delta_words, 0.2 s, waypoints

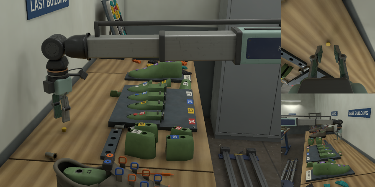R -250 456 1052, 2 100 2, -72 0 70, 34. Camera 517, 1 34 94, 100 -2 0

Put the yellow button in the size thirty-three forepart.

R down 4 tipnear 1 cw 1 tipleft 1
